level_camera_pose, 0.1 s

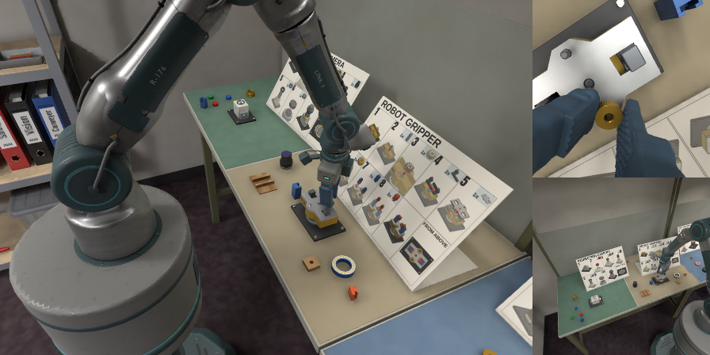R 171 633 701, 6 99 13, 42 -14 89, 20. Base. Camera 706, 0 63 77, 100 0 0
R543658425506599513542486589020 B500500500

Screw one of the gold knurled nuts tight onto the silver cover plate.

R544658425511599509577486562016
